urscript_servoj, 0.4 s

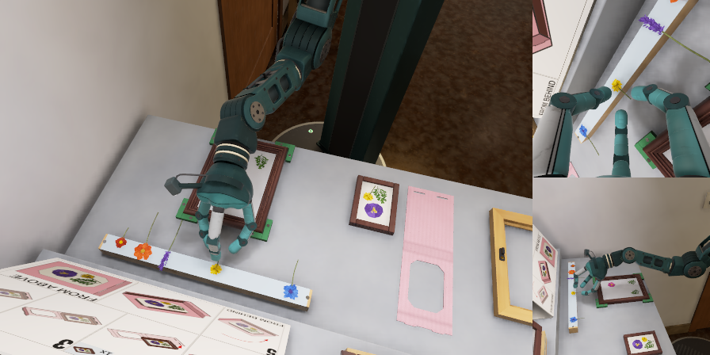R joints -26 26 77 36 -30 144, 624 327 59, 45 42 -79, -57 -54 -62, 32, tips 0 -24 152, 21 12 153, -22 12 153. Torso joints 682. Base. Camera 714 601 714, -31 -45 -84, -82 57 0
servoj([-0.4473, 0.4516, 1.3385, 0.6264, -0.5252, 2.5140])
rq_move(200)
set_thumb([0.000, -0.024, 0.152])
set_index([0.021, 0.012, 0.153])
set_middle([-0.022, 0.012, 0.153])
set_torso([0.682])
set_base([0.000, 0.000, 0.0000])

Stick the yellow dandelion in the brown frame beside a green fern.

servoj([-0.4534, 0.4615, 1.2770, 0.6582, -0.4754, 2.4739])
rq_move(217)
set_thumb([0.000, -0.020, 0.152])
set_index([0.017, 0.009, 0.153])
set_middle([-0.017, 0.009, 0.153])
set_base([0.000, 0.000, -0.0002])
